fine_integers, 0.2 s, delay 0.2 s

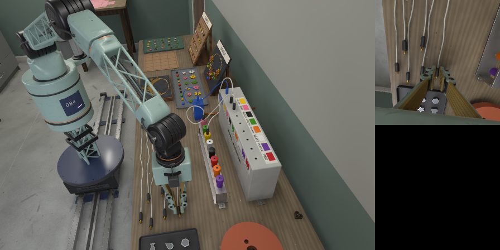R 1062 -133 25, 8 -9 -99, 69 72 -1, 12. Camera 1434 -450 844, -51 55 -66, 77 63 -7
106247,-13259,2481,11287,28135,-749,1197

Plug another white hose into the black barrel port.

106246,-13274,3776,11294,28134,-613,37
